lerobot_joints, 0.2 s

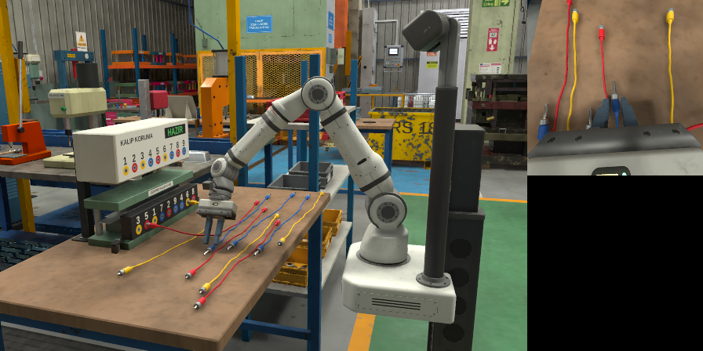R joints -9 26 110 46 48 -112, 554 196 891, 2 55 -84, 100 -4 0, 21. Torso joints 402. Base. Camera 54 1419 1381, 26 -94 -22, -96 -26 -1
{"j1.pos": -8.5, "j2.pos": 25.8, "j3.pos": 109.7, "j4.pos": 46.4, "j5.pos": 48.1, "j6.pos": -112.1, "grip.pos": 19, "t1.pos": 401.8, "forward.pos": 0.0, "left.pos": 0.0, "turn_left.pos": 0.0}

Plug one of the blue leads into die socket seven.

{"j1.pos": -8.5, "j2.pos": 26.5, "j3.pos": 109.9, "j4.pos": 47.0, "j5.pos": 47.4, "j6.pos": -113.0, "grip.pos": 19, "t1.pos": 401.8, "forward.pos": 0.1, "left.pos": 0.0, "turn_left.pos": 0.0}
